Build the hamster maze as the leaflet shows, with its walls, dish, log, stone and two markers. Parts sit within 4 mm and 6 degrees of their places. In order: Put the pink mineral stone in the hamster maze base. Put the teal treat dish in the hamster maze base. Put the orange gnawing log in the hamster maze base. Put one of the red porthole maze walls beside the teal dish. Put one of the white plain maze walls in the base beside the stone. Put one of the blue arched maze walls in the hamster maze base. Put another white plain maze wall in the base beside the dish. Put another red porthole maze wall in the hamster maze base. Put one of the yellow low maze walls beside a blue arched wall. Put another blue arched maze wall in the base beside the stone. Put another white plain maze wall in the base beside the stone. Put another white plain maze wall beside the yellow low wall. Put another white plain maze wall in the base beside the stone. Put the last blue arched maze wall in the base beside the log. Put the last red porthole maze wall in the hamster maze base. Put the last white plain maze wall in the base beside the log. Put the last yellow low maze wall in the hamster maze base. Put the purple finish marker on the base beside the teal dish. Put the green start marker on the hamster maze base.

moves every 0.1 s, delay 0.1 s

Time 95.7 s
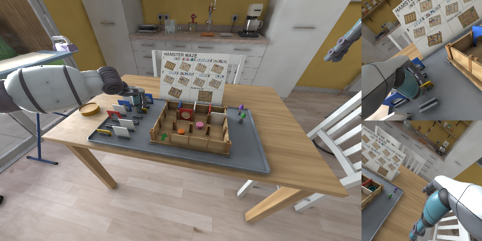C541 R610523338500600501522499598119t521486652i530630654m506630655e659528231 L440605402501600503478503402006t521455653i530429654m506427654e346539299 E512542

Lt501493498m500502499
Lt501494499i500504499m500502500
Lt501493498
L500501501t501492498i500505499
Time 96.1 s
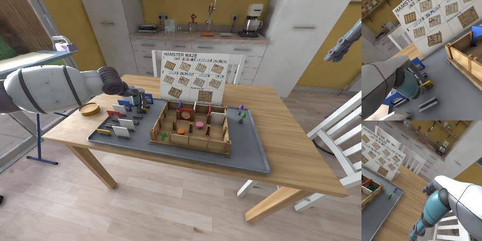C541 R610523338500600501522499598119t521486652i530630654m506630655e659528231 L440606402501600503478503402002t521453653i530430654m506429653e346539299 E512542

Lt501491497i500506498m500502499
Lt501490497
Lt501489497i500507498m500502499
L500500500
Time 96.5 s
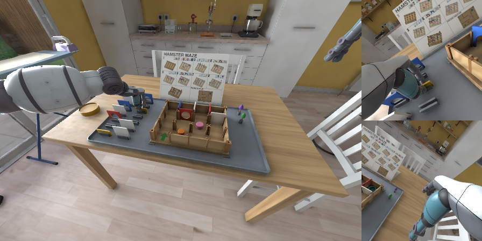C541 R610523338500600501522499598119t521486652i530630654m506630655e659528231 L440605402501600503478503402001t521452652i530431654m506430653e346539299 E512542

L500497500t501488496i500508497m500503499
L500490501t501487495i499510496m501504498
L500481501t502486495i499511496m501505498
L501469500
